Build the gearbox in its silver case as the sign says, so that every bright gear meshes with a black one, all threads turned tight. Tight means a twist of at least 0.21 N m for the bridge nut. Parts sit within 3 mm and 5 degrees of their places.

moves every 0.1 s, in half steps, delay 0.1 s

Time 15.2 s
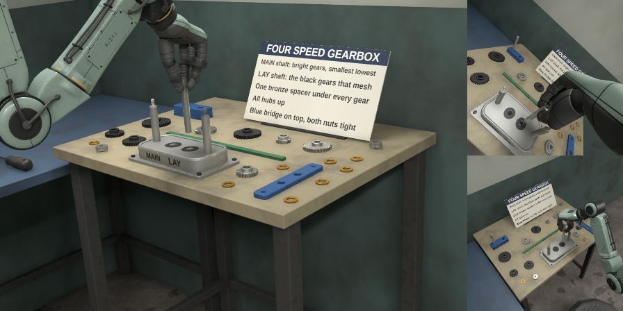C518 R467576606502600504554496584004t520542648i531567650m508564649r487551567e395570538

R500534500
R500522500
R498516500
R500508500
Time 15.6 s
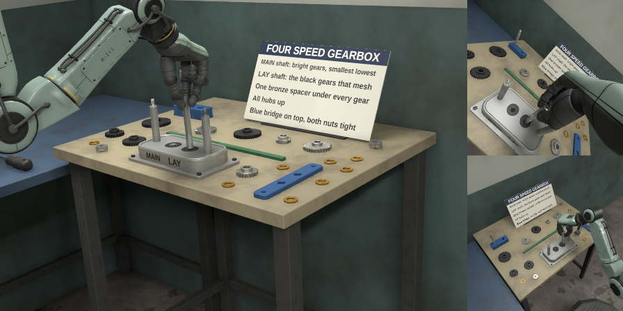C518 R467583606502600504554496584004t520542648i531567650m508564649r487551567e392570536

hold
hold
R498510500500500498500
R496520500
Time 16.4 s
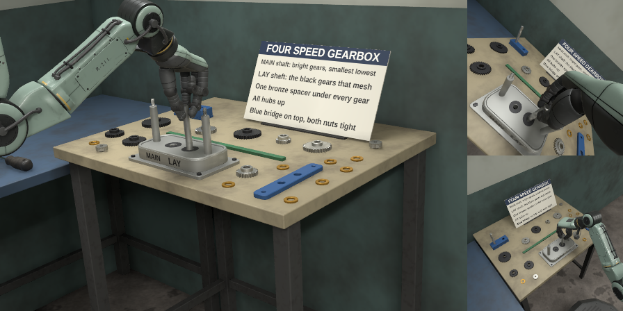C518 R467588606504600504554495584004t520542648i531567650m508564649r487551567e388570533

hold
hold
Rt500507498i499495498m500498499
Rt500502500i500498500m500499500
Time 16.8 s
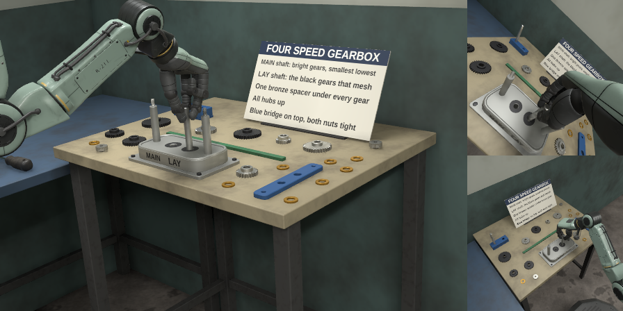C518 R467589606504600504554494584004t520542648i531567650m508564649r487551567e388570533

R498500500t500499500i500501500m500500499
Rm500501500
Rt500499500i500501500
Ri500501500m500501500
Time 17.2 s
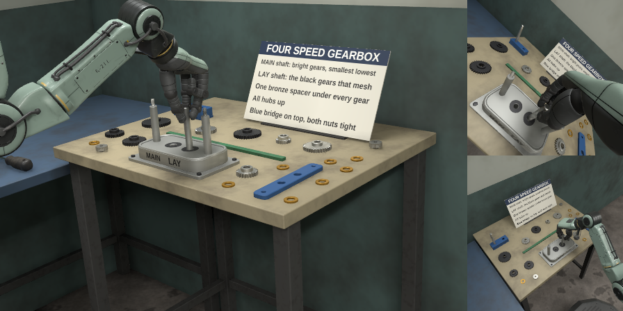C518 R467589606504600504554495584007t520541648i531568650m508565649r487551567e388570533

Rt501497500i500503500m500503500
Rt500493500i500509500m500510500r500499504
Rt500490500i499511499m500517500r500497507
Rm500513500r500497508
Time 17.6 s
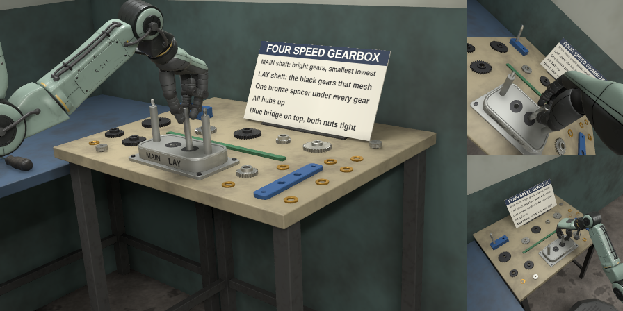C518 R467589606504600504554495584014t520538648i531572650m508570649r487551568e388570533

Ri500504500m500506500r500499507
Rt500499500r500500505
Rt500501500
Rt500501500r500500502
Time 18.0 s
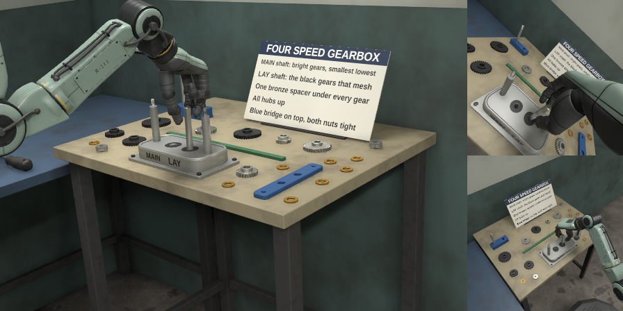C518 R467589606504600504554495584032t520530648i531581650m508582649r487548578e388570533

R500498500
R500482500
R500464500
R499444506
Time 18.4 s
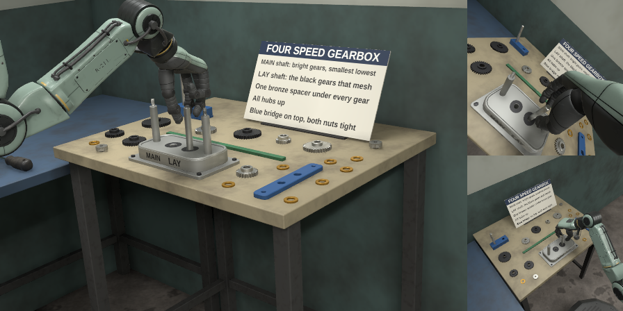C518 R467588606504600504554495584031t520531648i531581650m508582649r487548580e388570534

R498434518
R493454552
R489482585
R486496603
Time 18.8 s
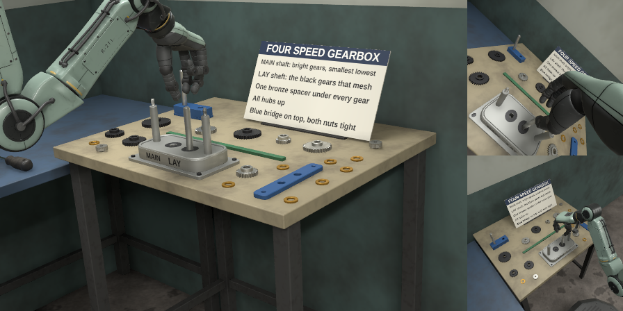C518 R466576612504600504554494584031t520531648i531581650m508582649r487548580e396570539

R486496605
R486496603
R486496603
R486496603
